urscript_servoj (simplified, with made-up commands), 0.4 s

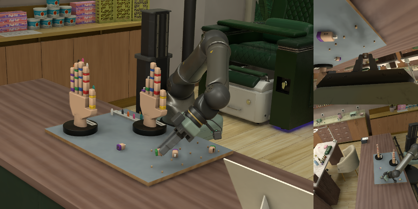R joints 22 47 -28 67 -27 63 -83, 469 -523 75, -37 -61 -71, 82 -57 7, 18. Torso joints 318. Base. Camera 1485 -1541 670, -68 66 -30, 69 72 3
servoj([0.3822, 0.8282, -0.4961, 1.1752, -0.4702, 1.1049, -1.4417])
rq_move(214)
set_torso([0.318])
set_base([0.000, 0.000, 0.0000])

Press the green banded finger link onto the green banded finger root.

servoj([0.4632, 0.6210, -0.4487, 1.2834, -0.3147, 1.1081, -1.4353])
rq_move(255)
